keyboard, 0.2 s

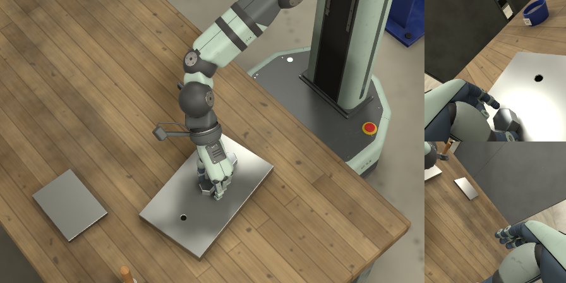R -137 1050 1080, 0 100 0, -76 0 -65, 81, tips 13 -10 103, 18 89 104, 3 90 105, -11 90 102. L -46 1311 671, -14 98 -10, -57 1 82, 25, tips 12 -13 104, 12 -65 105, 5 -37 62, -9 -34 55. Camera 1353, -3 86 51, 100 3 0

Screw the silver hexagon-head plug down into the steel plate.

L> a1 q14 x1
